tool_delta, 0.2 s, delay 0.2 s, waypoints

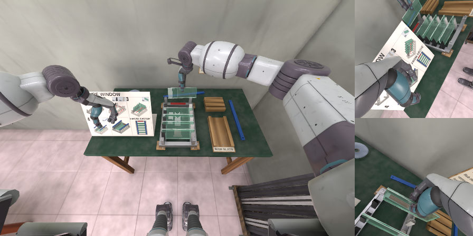R 35 544 638, 0 93 -37, 1 37 93, 0, tips 21 48 153, 34 67 155, 9 68 154. L -365 503 332, -20 91 -37, -44 -42 -79, 40, tips 21 -28 153, 34 -88 154, 9 -88 154. Base. Head 0 54. Camera 728, 0 81 58, 100 0 0

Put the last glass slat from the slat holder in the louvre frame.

R528499532505500500500t502520493i497490496m499491495 L501500501500500500501t500500500i500500500m500500500 B500500500
